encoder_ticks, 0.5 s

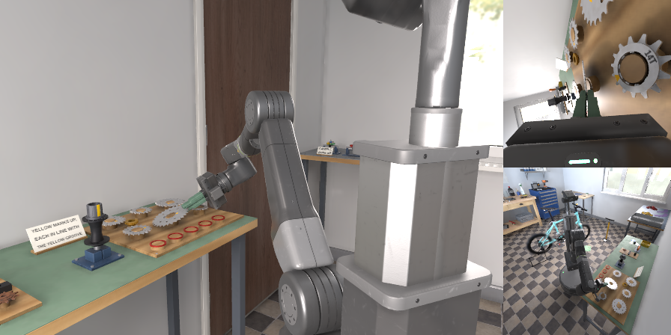R joints 4 44 62 62 93 -20, 609 131 47, -13 89 -44, 7 -43 -90, 2. Torso joints 254. Base. Camera -481 353 381, 91 -37 -19, -37 -93 0
2089,2553,2750,2750,3111,1819,2,254,0,0,2048

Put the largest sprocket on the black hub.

2083,2511,2742,2783,3123,1866,0,255,0,0,2048
